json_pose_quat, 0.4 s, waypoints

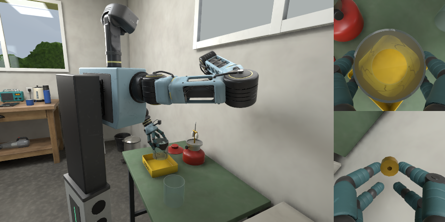R 478 -304 470, 56 -10 -82, 76 45 46, 22, tips 18 -19 131, 19 20 131, -19 14 130, -19 -17 130. L 352 18 162, 18 -55 -81, -95 -30 0, 94, tips 19 54 131, 19 -55 132, -19 -52 132, -19 52 132. Base. Camera -348 -670 600, 72 65 -23, 67 -74 2
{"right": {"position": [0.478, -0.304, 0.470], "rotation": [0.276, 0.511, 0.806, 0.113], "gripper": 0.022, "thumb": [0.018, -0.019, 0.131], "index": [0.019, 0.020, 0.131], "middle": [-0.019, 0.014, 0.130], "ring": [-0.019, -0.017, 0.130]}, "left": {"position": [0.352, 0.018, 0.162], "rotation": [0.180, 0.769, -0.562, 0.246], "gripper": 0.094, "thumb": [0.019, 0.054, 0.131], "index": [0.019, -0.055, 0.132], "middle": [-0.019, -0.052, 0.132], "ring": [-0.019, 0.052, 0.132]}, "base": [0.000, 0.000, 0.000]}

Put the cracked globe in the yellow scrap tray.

{"right": {"rotation": [0.275, 0.511, 0.807, 0.113], "gripper": 0.006, "thumb": [0.018, -0.013, 0.130], "index": [0.018, 0.010, 0.129], "middle": [-0.019, 0.010, 0.129], "ring": [-0.019, -0.013, 0.129]}, "left": {"position": [0.351, 0.019, 0.153], "rotation": [0.180, 0.769, -0.562, 0.245], "gripper": 0.080, "thumb": [0.019, 0.044, 0.133], "index": [0.019, -0.039, 0.134], "middle": [-0.019, -0.039, 0.133], "ring": [-0.019, 0.039, 0.134]}}
